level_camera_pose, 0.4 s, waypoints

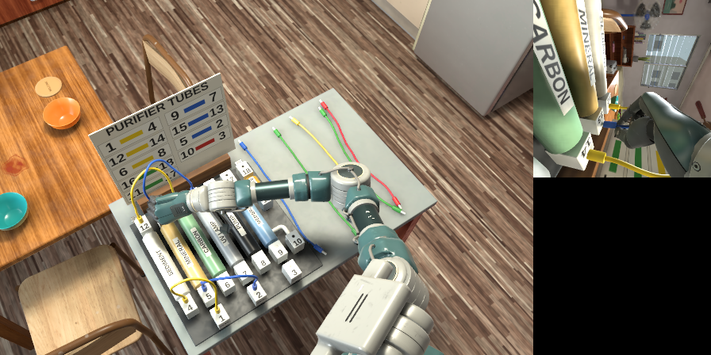R -307 1198 605, -60 58 55, -73 -13 -67, 0, tips 15 40 123, 16 55 125, 6 44 71, -10 40 63, -21 39 57. Base. Camera 2092, 0 87 50, 100 1 0
R423799401440558555427487433000t500500500i500500500m500500500r500500500l500500500 B500500500

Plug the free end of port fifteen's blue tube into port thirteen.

R423800401440558555427487433000t507539476i509462474m500500493r500501494l499501495
